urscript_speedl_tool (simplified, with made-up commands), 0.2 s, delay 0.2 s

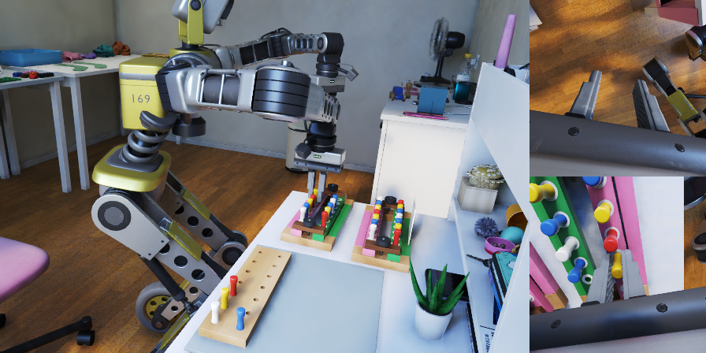R 145 395 944, 0 100 0, -93 0 36, 11. L 190 266 1260, 0 100 0, -81 0 -58, 39. Base. Camera 448, 2 35 94, 100 -5 0

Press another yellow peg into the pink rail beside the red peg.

right: speedl(in_tool([0.004, 0.003, 0.032, 0.00, 0.00, 0.00]), a=5)
right: rq_move(254)
left: speedl(in_tool([0.000, 0.000, 0.000, 0.00, 0.00, 0.00]), a=5)
left: rq_move(164)
set_base([0.000, 0.000, 0.00])
